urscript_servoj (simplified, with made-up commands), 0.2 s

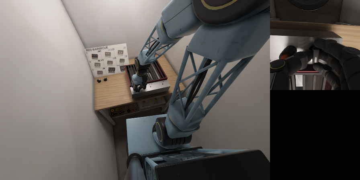R joints 1 9 15 140 2 31 -85, 446 108 136, -1 6 -100, -13 99 6, 10, tips 0 -16 175, 30 7 175, 0 17 178, -30 7 175. Torso joints 497. Base. Camera 9 195 794, 53 -7 -84, -13 -99 0
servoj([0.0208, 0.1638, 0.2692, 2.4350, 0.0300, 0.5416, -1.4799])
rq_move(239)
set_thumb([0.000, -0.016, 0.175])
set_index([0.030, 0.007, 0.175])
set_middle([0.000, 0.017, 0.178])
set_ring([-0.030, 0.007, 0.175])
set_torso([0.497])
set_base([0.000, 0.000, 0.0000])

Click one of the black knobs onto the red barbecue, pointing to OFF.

servoj([0.0267, 0.1621, 0.2718, 2.4341, 0.0397, 0.5453, -1.4909])
rq_move(255)
set_thumb([0.000, -0.005, 0.170])
set_index([0.030, 0.007, 0.176])
set_middle([0.000, 0.008, 0.175])
set_base([0.000, 0.000, 0.0002])
